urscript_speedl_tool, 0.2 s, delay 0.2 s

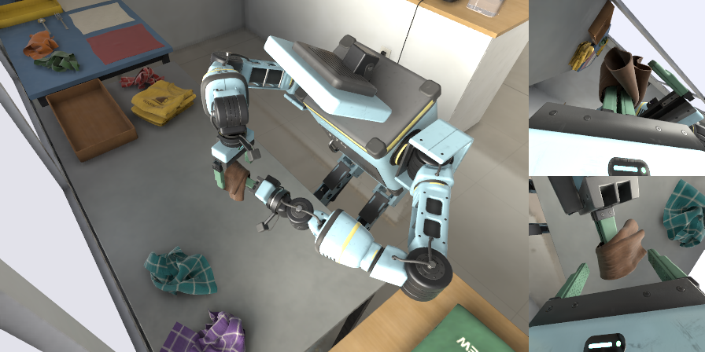R -80 711 626, -2 100 1, -61 0 -79, 104. L -72 736 627, -79 0 61, -28 -89 -35, 4. Base. Camera 954, 0 76 65, 100 0 0

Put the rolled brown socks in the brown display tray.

speedl(in_tool([0.002, 0.000, 0.043, 0.00, 0.00, 0.00]), a=5) # right
rq_move(13) # right
speedl(in_tool([0.000, 0.000, 0.000, 0.00, 0.00, 0.00]), a=5) # left
rq_move(244) # left
set_base([0.000, 0.000, 0.00])
